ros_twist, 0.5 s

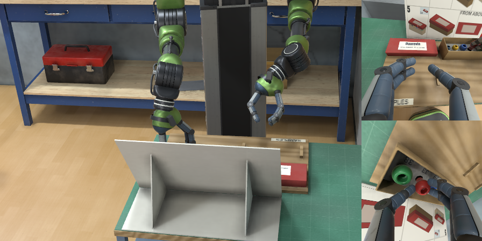R 550 -196 79, 8 36 -93, -56 79 26, 24, tips 0 -20 145, 12 20 147, -12 21 146. L 460 61 123, 79 -21 -57, -26 -97 0, 25, tips 0 22 145, 12 -20 147, -12 -21 147. Base. Camera 2076 -109 1074, -86 -5 -50, -2 100 -7

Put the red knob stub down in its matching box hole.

right_twist: {linear: {x: -0.001, y: 0.001, z: -0.025}, angular: {x: -0.01, y: 0.00, z: 0.03}}
right_gripper: {position: 0.009}
right_thumb: {thumb_x: 0.000, thumb_y: 0.000, thumb_z: 0.000}
right_index: {index_x: 0.000, index_y: 0.000, index_z: 0.000}
right_middle: {middle_x: 0.000, middle_y: 0.000, middle_z: 0.000}
left_twist: {linear: {x: 0.000, y: 0.000, z: 0.000}, angular: {x: 0.00, y: 0.00, z: 0.00}}
left_gripper: {position: 0.025}
left_thumb: {thumb_x: 0.000, thumb_y: 0.000, thumb_z: 0.000}
left_index: {index_x: 0.000, index_y: 0.000, index_z: 0.000}
left_middle: {middle_x: 0.000, middle_y: 0.000, middle_z: 0.000}
cmd_vel: {linear: {x: 0.000, y: 0.000}, angular: {z: 0.000}}
